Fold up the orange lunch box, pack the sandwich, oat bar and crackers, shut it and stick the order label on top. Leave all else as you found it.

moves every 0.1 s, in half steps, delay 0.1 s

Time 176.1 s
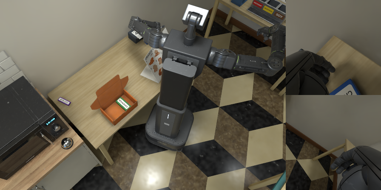C560 R704818555519598508461500592056t513505605i518574606m503574605r490574602l477576591e681783461 L504897637507600499560495420067t513500604i518421605m503421605r490421602l477421590e471805577

L498562496506500504500
L498552496506500504500
L499536498
hold
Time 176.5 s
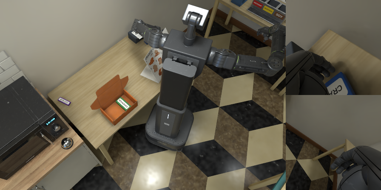C560 R704818554519598508461500592056t513505605i518574606m503574605r490574602l477576591e681783461 L504908637505600502560499420067t513500604i518421605m503421605r490421602l477421590e477812577

hold
Lt500496500i500503500m500503500r500503500l500503501
Lt500494500i500505500m500505500r500505500l500505501
Lt500494500i500505500r500505500l500505501
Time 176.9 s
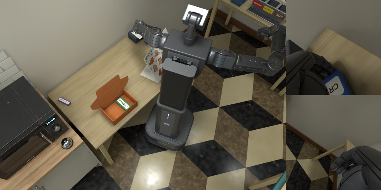C560 R704818554519598508461500592056t513505605i518574606m503574605r490574602l477576591e681783461 L504909637505600503560500420063t513498604i518423605m503422605r490422602l477424591e478813577

Lt500494500i500505500m500505500r500505500l500504500
Lt500495500i500505500m500505500r500505500l500501499
Lt500495500i500505500m500505500r500505500l499500499
Lt499500500i500505500m500505500r500505500l499494498
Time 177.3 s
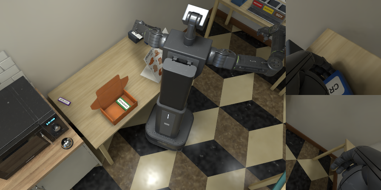C560 R704818554519598508461500592056t513505605i518574606m503574605r490574602l477576591e681783461 L504909637505600503560500420051t513492604i518429605m503429605r490429602l478431593e478813577

Li500501500m500505500r500505500
Lt500497500m500500499r500505500
Lt501490500i500502500m500499500r499500500
Lt501485499i500505500m500500499
